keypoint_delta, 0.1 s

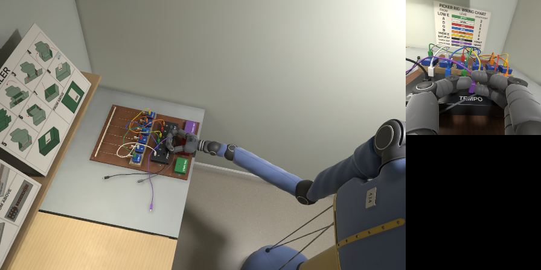R -15 1494 945, -96 12 25, 24 -8 97, 0, tips 0 -14 158, 15 5 159, -15 12 160. Base. Camera 1557, 10 83 55, 99 -12 0

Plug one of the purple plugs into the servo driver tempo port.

R500503500500500501500500501t500513493i500490493m500488494 B500500500
